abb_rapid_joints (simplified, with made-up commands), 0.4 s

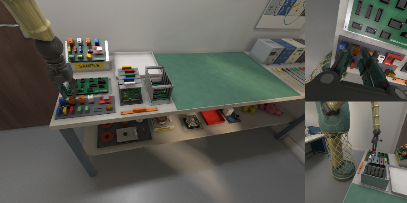R joints 120 -16 1 108 32 -13 -25, 658 -108 80, -1 0 -100, 13 -99 0, 29. Torso joints 808. Base. Camera 112 -412 580, 69 -13 -71, -9 -99 9
MoveAbsJ [119.7,-15.6,0.6,107.8,32.0,-13.4,-25.0], v10, fine, tool0;
g_MoveTo 28.8;
Set_torso [808.1];
Set_base [0.0,0.0,0.0];

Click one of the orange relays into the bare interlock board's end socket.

MoveAbsJ [116.6,-15.3,0.8,106.3,31.7,-11.1,-25.1], v80, fine, tool0;
Set_base [0.1,0.0,0.0];
